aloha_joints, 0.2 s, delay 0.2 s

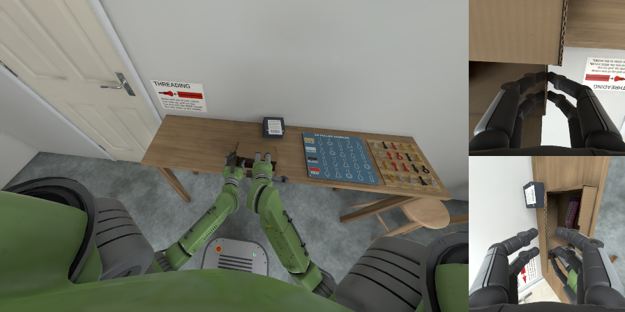R joints -43 -36 38 121 116 95 7, 449 -54 195, 83 -2 -56, -56 1 -83, 26, tips 18 -21 146, 18 21 147, -18 21 146, -18 -21 146. L joints -36 -19 3 109 97 43 154, 524 57 106, 99 0 -16, 0 100 -3, 0, tips 18 6 146, 18 -7 146, -18 -8 146, -18 5 146. Torso joints 713. Base. Camera 101 9 747, 55 7 -84, 13 -99 0
[-0.621, -0.327, 0.044, 1.899, 1.701, 0.753, 2.685, 0.00, 0.018, 0.006, 0.146, 0.018, -0.007, 0.146, -0.018, -0.008, 0.146, -0.018, 0.005, 0.146, -0.745, -0.624, 0.667, 2.117, 2.018, 1.659, 0.125, 0.21, 0.018, -0.021, 0.146, 0.018, 0.021, 0.147, -0.018, 0.021, 0.146, -0.018, -0.021, 0.146, 0.713, 0.000, 0.000, 0.000]

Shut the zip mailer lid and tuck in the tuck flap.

[-0.621, -0.327, 0.043, 1.899, 1.697, 0.753, 2.691, 0.00, 0.018, -0.010, 0.138, 0.018, 0.013, 0.135, -0.018, 0.009, 0.137, -0.018, -0.010, 0.139, -0.669, -0.564, 0.641, 2.054, 2.100, 1.590, 0.115, 0.21, 0.018, -0.021, 0.146, 0.018, 0.021, 0.146, -0.018, 0.021, 0.146, -0.018, -0.021, 0.146, 0.713, 0.000, 0.000, 0.000]
